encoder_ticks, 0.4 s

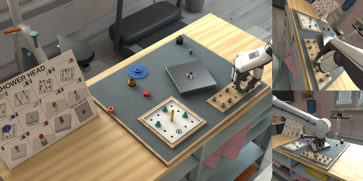R joints 42 -1 118 18 79 -127, 448 -169 905, -1 0 -100, 71 71 -1, 0, tips 21 50 176, 23 81 178, 9 62 99, -14 57 88, -30 57 79. Torso joints 373. Base. Camera -118 938 2008, 54 -48 -69, -67 -75 0
2525,2035,3392,2253,2949,603,0,21,50,176,23,81,178,9,62,99,-14,57,88,-30,57,79,373,0,0,2048

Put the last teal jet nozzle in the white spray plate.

2527,2025,3380,2239,2971,610,0,23,61,173,24,71,175,9,62,93,-14,58,83,-30,58,75,373,0,0,2048
